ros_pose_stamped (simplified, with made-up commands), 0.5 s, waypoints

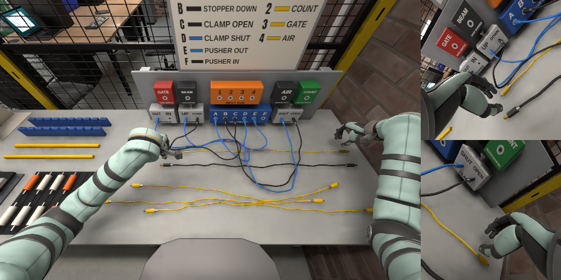R 509 -512 72, 0 -4 -100, 100 -2 0, 23, tips 13 22 104, 20 57 105, 5 57 105. L 452 165 71, 0 5 -100, -99 -11 0, 22, tips 13 -22 105, 20 -57 105, 6 -57 105. Base. Head 0 45. Camera 133 -1 551, 62 0 -79, 0 -100 0
right_pose: {position: {x: 0.5090, y: -0.5119, z: 0.0715}, orientation: {x: 0.714, y: 0.699, z: -0.017, w: 0.014}}
right_gripper: {position: 0.0225}
right_thumb: {thumb_x: 0.0126, thumb_y: 0.0218, thumb_z: 0.1042}
right_index: {index_x: 0.0204, index_y: 0.0570, index_z: 0.1052}
right_middle: {middle_x: 0.0051, middle_y: 0.0568, middle_z: 0.1051}
left_pose: {position: {x: 0.4525, y: 0.1647, z: 0.0714}, orientation: {x: -0.745, y: 0.667, z: 0.019, w: 0.018}}
left_gripper: {position: 0.0219}
left_thumb: {thumb_x: 0.0131, thumb_y: -0.0222, thumb_z: 0.1047}
left_index: {index_x: 0.0204, index_y: -0.0569, index_z: 0.1055}
left_middle: {middle_x: 0.0057, middle_y: -0.0565, middle_z: 0.1051}
base: {forward: 0.0000, left: 0.0000, turn_left: 0.000}
head: {pan: -0.001, tilt: 0.785}

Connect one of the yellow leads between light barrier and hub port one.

right_pose: {position: {x: 0.5082, y: -0.5553, z: 0.0710}, orientation: {x: 0.715, y: 0.699, z: -0.017, w: 0.016}}
right_gripper: {position: 0.0229}
right_thumb: {thumb_x: 0.0126, thumb_y: 0.0214, thumb_z: 0.1041}
right_index: {index_x: 0.0204, index_y: 0.0575, index_z: 0.1050}
right_middle: {middle_x: 0.0050, middle_y: 0.0571, middle_z: 0.1051}
left_pose: {position: {x: 0.4526, y: 0.1632, z: 0.0720}, orientation: {x: -0.744, y: 0.667, z: 0.018, w: 0.017}}
left_gripper: {position: 0.0220}
left_thumb: {thumb_x: 0.0132, thumb_y: -0.0223, thumb_z: 0.1047}
left_index: {index_x: 0.0206, index_y: -0.0574, index_z: 0.1053}
base: {forward: 0.0000, left: 0.0001, turn_left: 0.000}
